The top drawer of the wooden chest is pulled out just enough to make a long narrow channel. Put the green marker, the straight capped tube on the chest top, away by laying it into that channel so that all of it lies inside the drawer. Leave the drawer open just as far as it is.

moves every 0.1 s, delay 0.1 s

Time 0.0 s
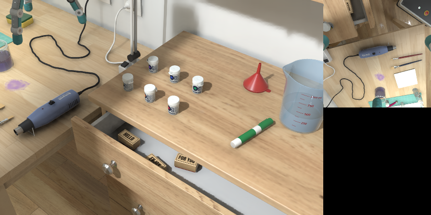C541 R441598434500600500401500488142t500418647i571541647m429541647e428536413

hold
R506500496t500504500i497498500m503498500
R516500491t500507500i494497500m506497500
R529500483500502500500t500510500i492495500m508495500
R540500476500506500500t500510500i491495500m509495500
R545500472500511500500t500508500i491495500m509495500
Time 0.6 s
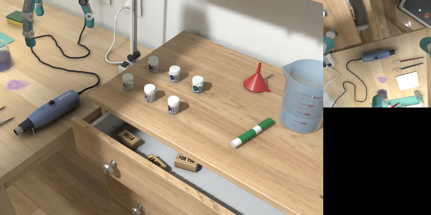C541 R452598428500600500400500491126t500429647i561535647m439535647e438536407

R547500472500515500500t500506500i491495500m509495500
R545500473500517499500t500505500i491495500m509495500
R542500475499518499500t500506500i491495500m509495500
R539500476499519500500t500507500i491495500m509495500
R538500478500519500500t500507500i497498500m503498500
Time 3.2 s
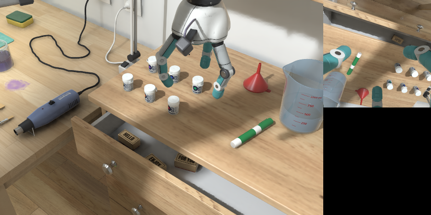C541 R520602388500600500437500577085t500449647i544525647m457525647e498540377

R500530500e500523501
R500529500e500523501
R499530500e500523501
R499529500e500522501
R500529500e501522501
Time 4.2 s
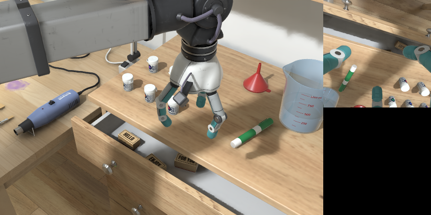C541 R520628388500600500437500577085t500449647i544525647m457525647e498568377

R500529500e501523501
R500529500e501523501
R500529500e501523501
R500529500e501523501
R500529500e501523501
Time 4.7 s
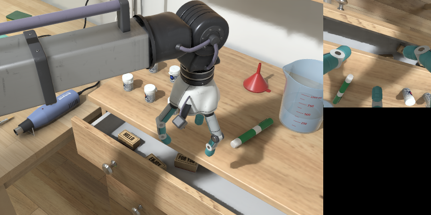C541 R520639388500600500437500577085t500449647i544525647m457525647e498578377

R500529500e501523501
R500526500e501523501
R500522500e501522501
R500515500e501515501
R500506500
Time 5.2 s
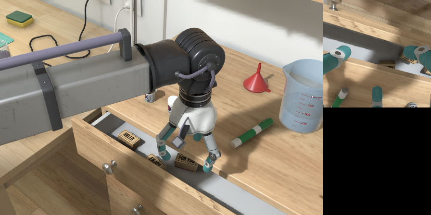C541 R520652388500600500437500577085t500449647i544525647m457525647e498590377

hold
hold
hold
R508501505i499500500m501500500
R516501511t500504500i496498500m504498500
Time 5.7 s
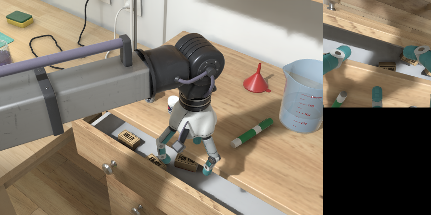C541 R520653388500600500437500577085t500449647i544525647m457525647e499592377

R527500517499501500500t500508500i494496500m507496500
R533499521t500510500i491495500m509495500
R537500524t500511500i490494500m509494500
R536500524t500504500i494496500m505497500
R534500522500501500500t500509498i489494497m511493497
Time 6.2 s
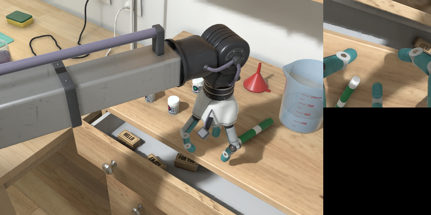C541 R536653399500600499437501578061t500462647i533519647m467519647e516592389

R530500520t500502500i499499500m501499500
R524500515t500503500i498499500m502499500
R516500510t500510497i488493496m512493496
R508500505t500501500i500500501m500500501
R503500502i502501501
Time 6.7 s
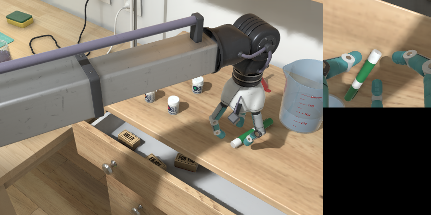C541 R548653407500600499438501578046t500468646i526515645m474515645e526592395

Rt500496502
hold
hold
R500505500e500505499
R500512500e500512499
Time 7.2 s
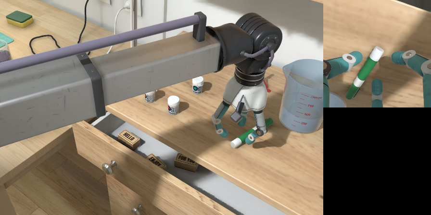C541 R549654407500600499438501578050t500467647i528516646m471517647e527592396

R500516500e500516500
R500514500e500514500
hold
hold
hold
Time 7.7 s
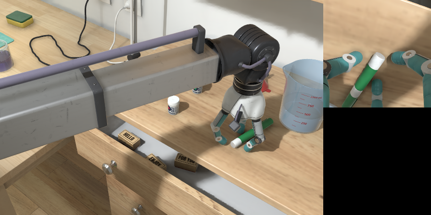C541 R549659407500600499438501578050t500467647i528516646m471517647e527598396

hold
Rt500501500m501500500
Rt500504500i497498501m504498500
Rt500506500m505497500
Rt500506500i496498500m505497500
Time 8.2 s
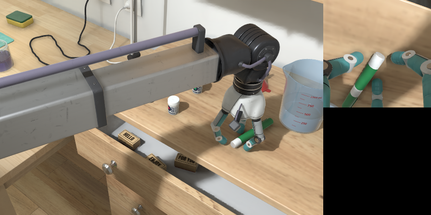C541 R549659407500600499438501578044t500471647i526515647m474515647e527597396

Rt500506500i495497500m505497500
Rt500506500i495497500m505497500
Rt500506500i495497500m505497500
Rt500506500i495497500m505497500
Rt500506500i495497500m505497500
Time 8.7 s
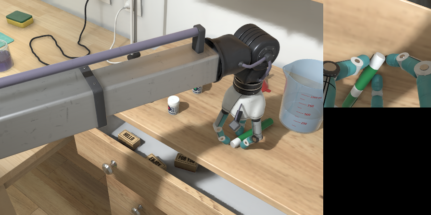C541 R549659407500600499438501578029t500479647i520512647m480511647e527597396

Rt500502499i498499499m502499499
Rt500505497i493496496m506496496
Rt500509495i489492494m511493494
Rt500512494i488491493m512491493
Rt500511495m510492494
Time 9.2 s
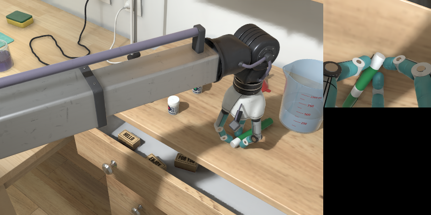C541 R549659407500600499438501578016t500481646i512509644m489509644e527597396

Ri493493496
Rm506493496
hold
hold
R500497500
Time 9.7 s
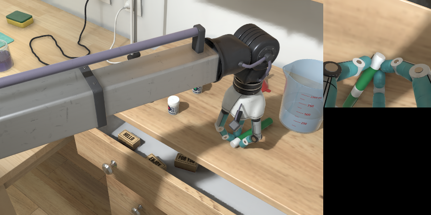C541 R549659407500600499438501578013t500482646i509509643m492509643e527597396

R500491500e500491499
R500483500e500484499
R500481500e500481500
R500484500e500485500
hold
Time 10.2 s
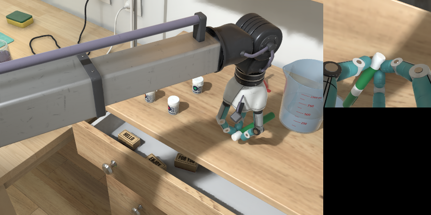C541 R549652407500600499438501578013t500482646i509509643m492509643e527590396

hold
hold
hold
R499500499500501500500
R496500496500503500500
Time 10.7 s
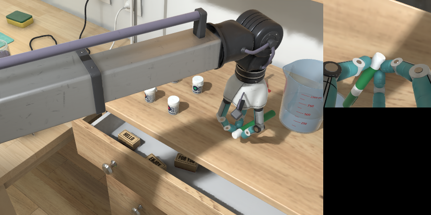C541 R549652407500600499438501579013t500482646i509509643m492509643e527590396

R493500492500506500500
R492500490501511500500
R493500490502515501500
R493500492502518501500
R494500493502518501500
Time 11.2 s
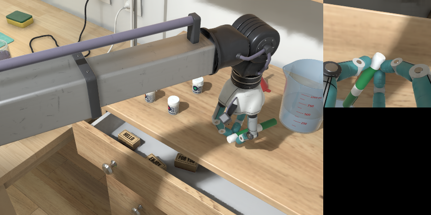C541 R545652403499600501457498590013t500482646i509509643m492509643e524590390

R494500493502518501500
R495500493502518501500
R495500494503518501500
R495500494503518500500
R495500493503518500500
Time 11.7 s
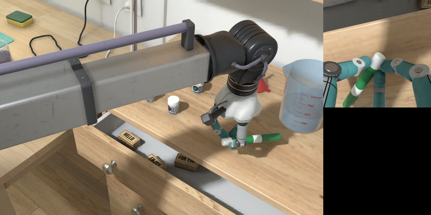C541 R542651399499600506489494599013t500482646i509509643m492509643e521590384

R495499494503518500500
R495499494503518500500
R495499494502518500500
R495500494503518500500
R495500494503518499500
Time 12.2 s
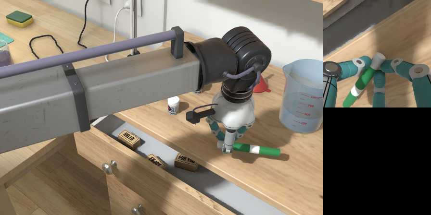C541 R540651396502599511522489597013t500482646i509509643m492509643e517590379

R494499494503517499500
R494498494503517499500
R495499493503518498500
R494499493503518499500
R494499493504516502500
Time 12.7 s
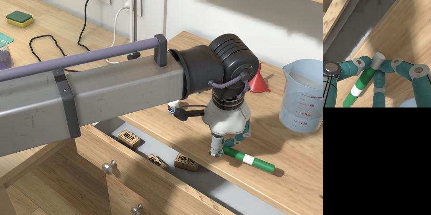C541 R537651393508598515552483584013t500482646i509509643m492509643e510590373

R495498493507514505500
R495496493509512507500
R496495493511510509500
R496493494513507511500
R497491493513504512500
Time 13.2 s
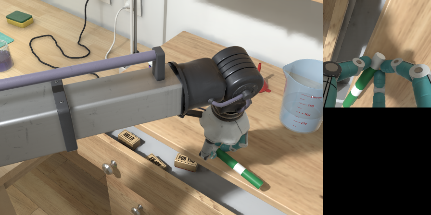C541 R535649390501596529569479569013t500482646i509509643m492509643e511590365

R497488494513502512500
R497486494514501512500
R497484494514500512500
R497482495514500512500
R498481495513500513500
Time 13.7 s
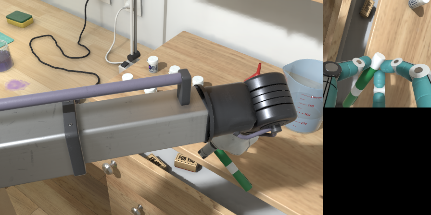C541 R532642388481584551576479562013t500482646i509509643m492509643e519590351

R497479495513500513500
R497476494513500513500
R497474494513500513500
R497473494513500513500
R496472496513500513500
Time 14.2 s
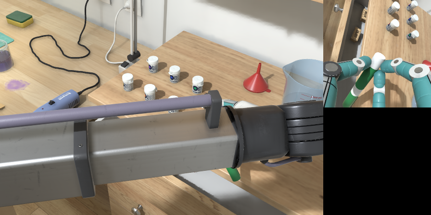C541 R530627385462561570581485557013t500482646i509509643m492509643e529590338

R496472497512500512500
R498474500511500511500
R500479502509500509500
R501484503506500507500
R501491502
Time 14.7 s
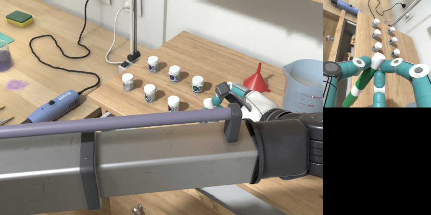C541 R529615385453541578583490555013t500482646i509509643m492509643e534590333

R501497501502500501500
R500499500
hold
hold
R500503500e500503500
